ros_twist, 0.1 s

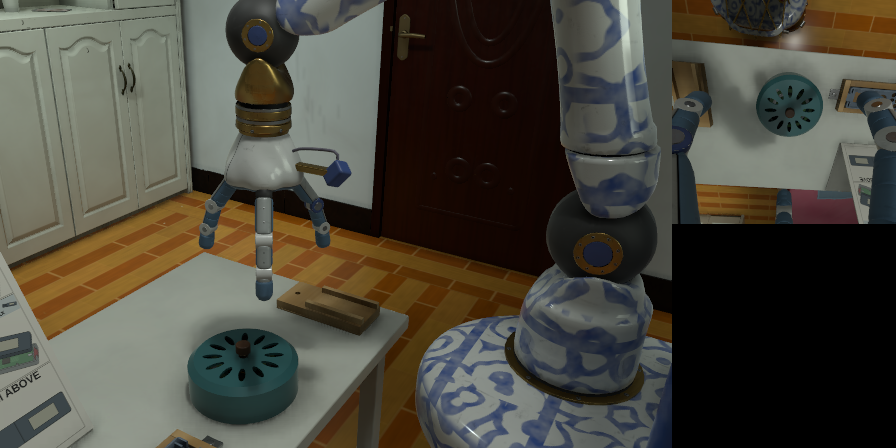R 395 169 199, 0 0 -100, 39 92 1, 142, tips 0 -82 146, 71 41 146, -70 41 146. Camera -11 687 529, 47 -78 -40, -85 -53 3

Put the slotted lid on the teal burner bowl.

finished: true
